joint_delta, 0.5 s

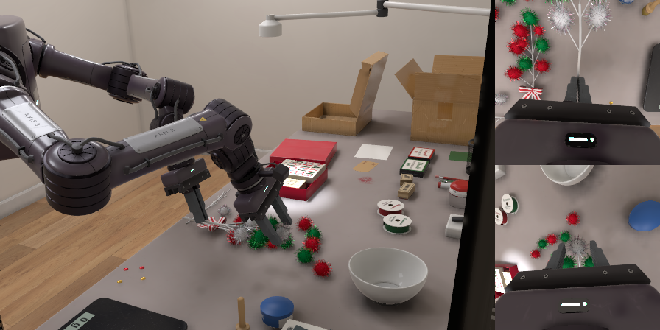R joints 49 58 -51 94 -68 -33 -22, 582 -325 117, 44 -3 -90, -69 -65 -32, 47. L joints 68 -4 -80 78 -74 -32 -66, 446 -183 108, 21 -29 -94, -73 -68 4, 3. Torso joints 697. Camera 240 -1247 638, 27 89 -36, 95 -31 -5

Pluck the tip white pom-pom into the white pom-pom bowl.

R494495495490519496486460 L500500500500500500500497
